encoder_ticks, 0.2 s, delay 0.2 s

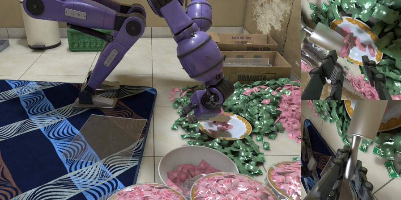R joints 62 63 -65 39 136 -69 -56, 434 -415 123, -27 59 -76, 17 -75 -64, 19. L joints 104 16 -118 64 -17 -16 -14, 554 -245 144, 23 -65 -73, 18 76 -62, 50. Torso joints 19. Camera 276 -1444 745, 0 88 -47, 100 0 0
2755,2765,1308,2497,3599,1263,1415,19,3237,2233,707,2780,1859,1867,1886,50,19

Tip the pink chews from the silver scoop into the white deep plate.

2754,2766,1310,2498,3600,1263,1413,0,3236,2199,673,2745,1782,1850,1819,50,19
